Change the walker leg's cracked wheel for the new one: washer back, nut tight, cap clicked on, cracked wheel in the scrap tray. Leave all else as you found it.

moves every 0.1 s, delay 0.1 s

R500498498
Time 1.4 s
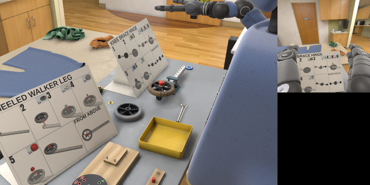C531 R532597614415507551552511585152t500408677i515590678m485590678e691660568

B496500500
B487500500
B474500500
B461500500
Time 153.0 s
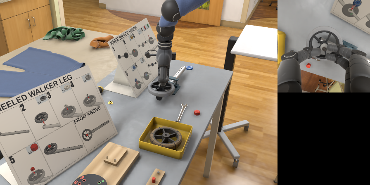C531 R525668548500600500509500600008t500484659i515515660m485515660e620522541

R500499499500503500500t500505500i500495500m500495500e502509507
R500498499500503500500t500499500i500500499m500495500
R500498498501503500500i500500499m500495500
R500499498501504500500m500495500
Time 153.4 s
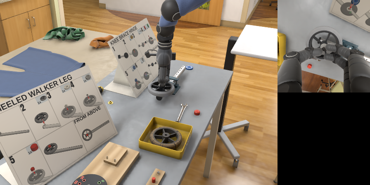C531 R525668548500600500513500599005t500484659i515514660m485509660e621524543

R500498498500510500500t500504498i500496499m500500499
R500498498500517500500m500501499
R499499497500527500500t500504498m500501499
R499499496500535500500t500504498i500495498m500499499
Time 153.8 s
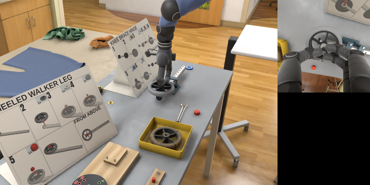C531 R525668547499600500542500591003t500486658i515514661m485509659e622526545

R498499497500543499500t500505498e501515509
R498499497501548499500i500494497m500498499
R497499497501551499500t500506497
R497499498500551500500i500492497e501518510
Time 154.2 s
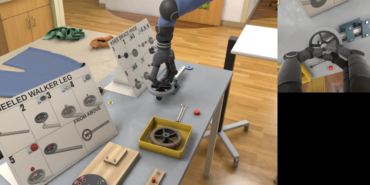C531 R524668546500600500586500551002t500486659i515514661m485507658e623532548

R497499498500551500500t500506496i500492496m500498499
R497499499500551500500t500507496i500491496
R496500499501551499500e499518508
R497500500501551499500e498516507
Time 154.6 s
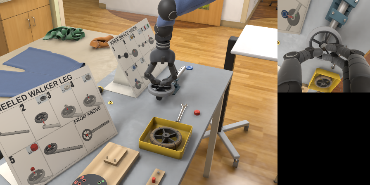C531 R523668546500600500595500470001t500487659i515515661m485505657e624538552

R497499500500551499500t500508496i500489495m500498500
R497499501500551500500
R498499501500551500500e501516507
R498500501501550500500
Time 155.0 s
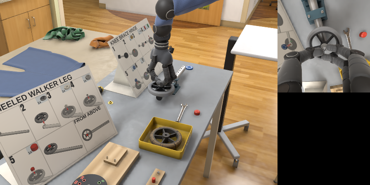C531 R522668548500600500550500413000t500487659i515515662m485504657e624544555

R498500501501550500500
R499500501500551500500e501516506
R499500502500551500500
R500500502500551499500
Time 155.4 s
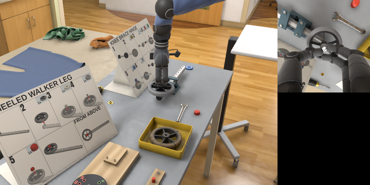C531 R522668549500600500488500401000t500487659i515515661m485504657e626550557

R500500501500550500500e502515506
R500500501501551500500
R501499501501551500500
R501499501500551500500e503514505
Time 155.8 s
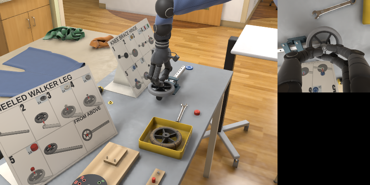C531 R523668550500600500418500442000t500487659i515515661m485504657e627555560

R502500500500551499500
R502499500500550499500
R502499499501550500500e503511504
R502499499501549500500
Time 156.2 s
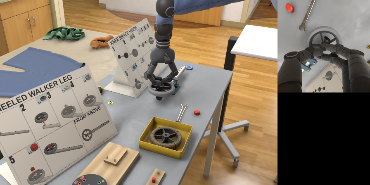C531 R524668550500600500401500511000t500486659i515514661m485504657e629560561

R502499498501549500500
R502500498500548500500e502511503
R501500498500540500500
R500499498500521500500
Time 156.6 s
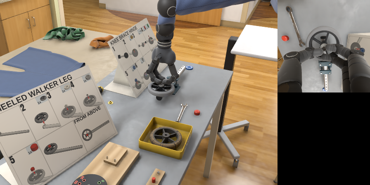C531 R525668549499600500425500566000t500486659i515514661m485504657e631563563

hold
hold
R500498499500500500500
hold
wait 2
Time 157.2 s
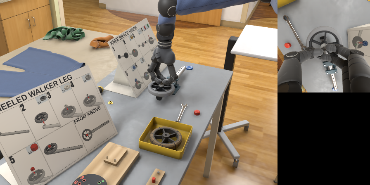C531 R525668549499600499427500568000t500486659i515514661m485504657e631564563

R500498499500500500500
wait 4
R500499499501499500500t500504497i500494497e498498499
R499499499501496500500t500500499i500499500e497495498
R499500500500490500500t500498500i500502500m500502500e497495498
R498500500500483500500t500497500i500503500m500503500
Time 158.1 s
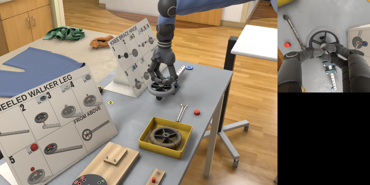C531 R525668549500600500424500565001t500486659i515514661m485504657e631561562

R498499500500473500500t500496500i500505500m500505500
R498498499500464500500t500495500i500505500m500509501e496495498
R498498499500457500500i500501499m500509502
R497498499500453501500t500500499m500507502e495491496
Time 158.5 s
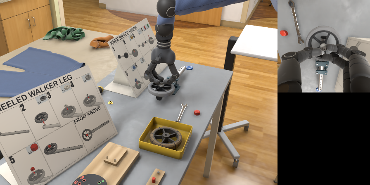C531 R524668550500600500402500519013t500480659i515519661m485512658e629559561

R497499499500452501500m500504502
R498498499500451500500
R497498498500450500500m500502501e493491496
R497498497500450501500
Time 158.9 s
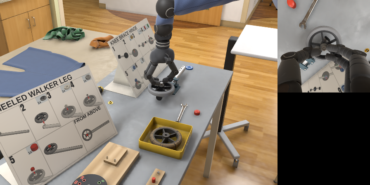C531 R523668550500600499413500450013t500481658i515518661m485516660e627554559

R497498496500450501500e494489495
R498499496500449500500e493489494
R498498496500448500500e493489494
R499499496500449500500e495490495
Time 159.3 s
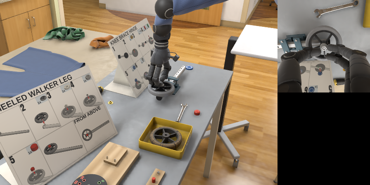C531 R522668549500600500461500408013t500481658i515518661m485517660e625549557

R500498496500449501500e496489495
R500498495500449501500e496488494
R501498495500449500500e496489494
R501498495500449500500e496489494
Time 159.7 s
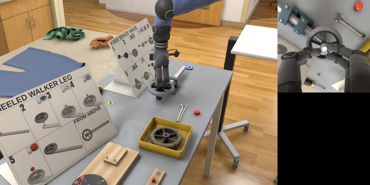C531 R522668548500600500542500409013t500481658i515518661m485517660e624543554

R502499495500448500500e496489494
R503498496500449501500e497488494
R503498497499449501500e498488494
R503498498499449500500
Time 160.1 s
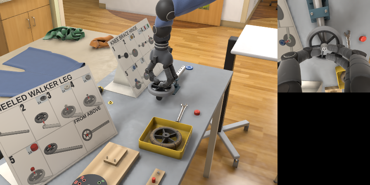C531 R523668546500600500593500462013t500481658i515518661m485517660e623537551

R503499498500449500500
R503499498500449501500e497487492
R504498499500449501500
R504497499500449501500
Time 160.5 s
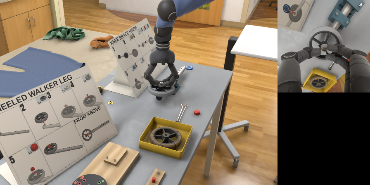C531 R524669546500600500596500526013t500481658i515518661m485517660e622531547

R503498500500449501500e495487491
R503499501500449500500
R502498501500449500500
R502498501499450500500
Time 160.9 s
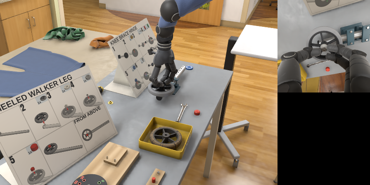C531 R525668547500600500545500589013t500481658i515518661m485517660e620524543

R502498501499458500500
R501498500500477501500
hold
hold
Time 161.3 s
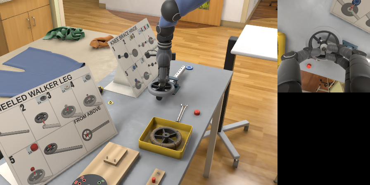C531 R525668548499600500508500600013t500481658i515518661m485517660e620521541

hold
R500499499500501500500t500505500i500494499m500495500e500509506
R500499498500502500500e502512508
R500499499500503500500i500495500m500495500e501511507
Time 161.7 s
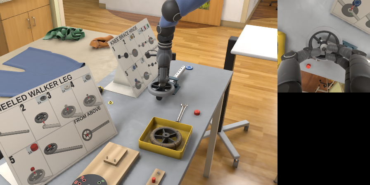C531 R525668548499600500509500600006t500485658i515514660m485514660e621523542

R500498499500504500500t500500501i500500501m500495500
R500498498500504500500t500498500i500501500m500495500
R500499498501504500500t500500499i500499499m500500499
R500499498501509500500t500503498i500496498m500499498
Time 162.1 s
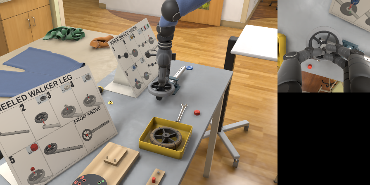C531 R525668548499600500515500599005t500484659i515514660m485509660e621524543

R500499497500517499500
R500499497500527499500
R499499497500535500500t500504498i500495498m500499500
R498499496500543500500m500498500
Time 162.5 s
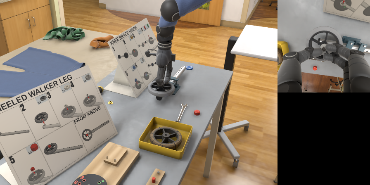C531 R525668547500600500549500587003t500485658i515514660m485509659e622528546

R498499496500549500500t500505498i500494498e500516509
R497499497501551499500t500505497i500493497m500498499
R497499497501551499500t500506497m500498499
R496499498500550500500i500492496m500498499
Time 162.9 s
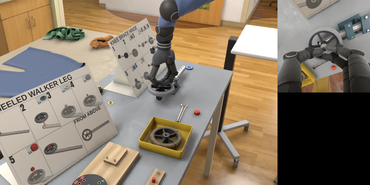C531 R524668546500600501594500533002t500486658i515514661m485507658e623534549

R496499499500550500500t500507496i500491496m500498499e501518509
R497499499500551500500t500507496m500498499e499516507
R497499500501551499500t500508496i500490495m500498499
R497499500501551499500
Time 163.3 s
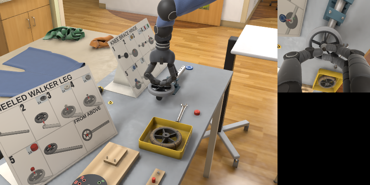C531 R523668546500600500592500461000t500486659i515514661m485504657e624540552

R497499501500551500500e500518508
R498499501500551500500t500508495i500488494
R498499501500551500500
R498499501501550500500e501516507
